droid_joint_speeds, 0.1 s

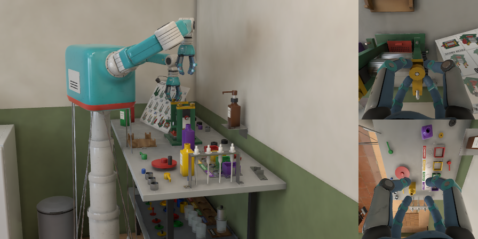R joints 105 99 -79 128 120 -96 113, 306 -351 418, -1 0 -100, 48 -88 0, 41, tips 0 -27 124, 27 0 123, 0 27 123, -27 0 123. L joints 84 29 -76 89 -92 87 -165, 450 52 221, 0 1 -100, -48 88 1, 34, tips 0 23 123, 23 0 123, 0 -25 123, -23 0 122. Torso joints 589. Base. Camera -753 -2230 646, 47 86 -21, 88 -48 0

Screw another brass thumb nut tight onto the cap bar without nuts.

[0.00, 0.00, 0.00, 0.00, 0.00, 0.00, 0.00, 0.68, 0.000, 0.000, 0.000, 0.000, 0.000, 0.000, 0.000, 0.000, 0.000, 0.000, 0.000, 0.000, 0.00, -0.02, 0.00, 0.01, -0.05, 0.02, 2.04, 0.68, 0.000, 0.000, 0.000, 0.000, 0.000, 0.000, 0.000, 0.013, 0.000, 0.000, 0.000, 0.000, 0.000, 0.000, 0.000, 0.00]
